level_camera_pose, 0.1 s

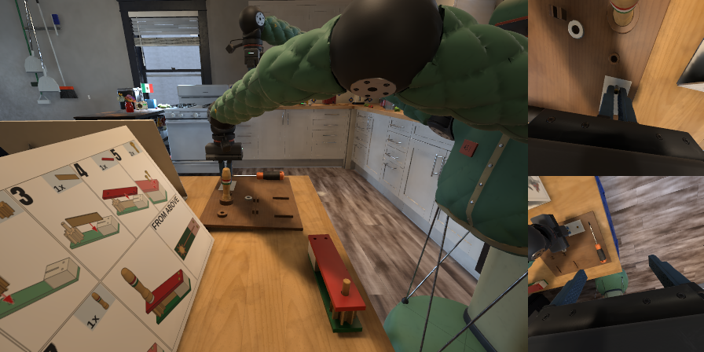R -37 -7 923, 0 100 0, 6 0 100, 110. L -125 278 726, 0 100 0, -100 0 1, 9. Camera 327, 0 34 94, 100 1 0
R491498481500600500506500600110 L469569432500600500400500501009

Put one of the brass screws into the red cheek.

L471562428500600500400500500000
